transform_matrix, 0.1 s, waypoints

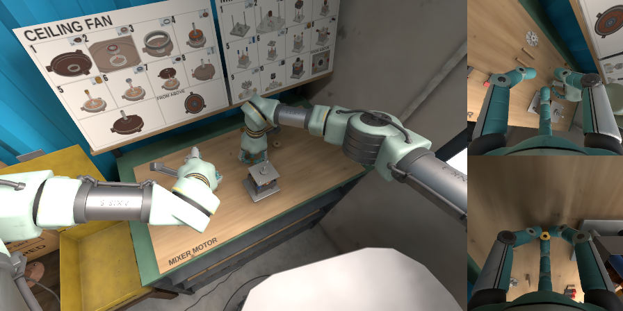R 602 -21 32, -1 1 -100, -96 27 1, 14, tips 0 -15 146, 13 7 146, -13 8 145. L 506 165 196, 73 -8 -67, 67 -3 74, 35, tips 0 25 147, 22 -13 146, -22 -13 147. Base. Camera 186 145 683, 56 -13 -82, -24 -97 -1
right matrix: -0.275 -0.961 -0.011 0.602 -0.961 0.275 0.005 -0.021 -0.002 0.012 -1.000 0.032; gripper: 0.014; thumb: 0.000 -0.015 0.146; index: 0.013 0.007 0.146; middle: -0.013 0.008 0.145
left matrix: 0.084 0.673 0.735 0.506 0.996 -0.035 -0.082 0.165 -0.030 0.739 -0.673 0.196; gripper: 0.035; thumb: 0.000 0.025 0.147; index: 0.022 -0.013 0.146; middle: -0.022 -0.013 0.147
base: 0.000 0.000 0.000

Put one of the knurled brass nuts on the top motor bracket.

right matrix: -0.279 -0.960 -0.008 0.603 -0.960 0.279 -0.008 -0.021 0.010 0.005 -1.000 0.076; gripper: 0.001; thumb: 0.000 -0.008 0.143; index: 0.004 0.002 0.141; middle: -0.004 0.002 0.141
left gripper: 0.034; thumb: 0.000 0.025 0.146; index: 0.022 -0.013 0.147; middle: -0.022 -0.013 0.146
base: 0.001 0.000 0.000
